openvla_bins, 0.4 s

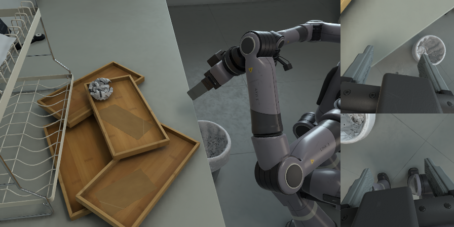R 403 -135 1312, -1 71 70, 61 -55 56, 94. L 89 -75 824, -49 36 79, 61 -51 61, 82. Camera 1391, 0 -71 -70

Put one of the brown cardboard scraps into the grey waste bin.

128 128 128 128 128 128 255 63 144 91 126 129 126 222
